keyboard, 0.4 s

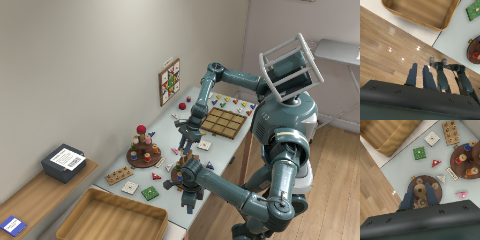R 7 1039 1107, -34 90 -25, -58 1 81, 28. L 33 994 742, 0 100 0, 23 0 97, 15. Base. Camera 1241, 0 61 79, 100 1 0

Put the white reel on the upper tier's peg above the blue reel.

R> f3 x28
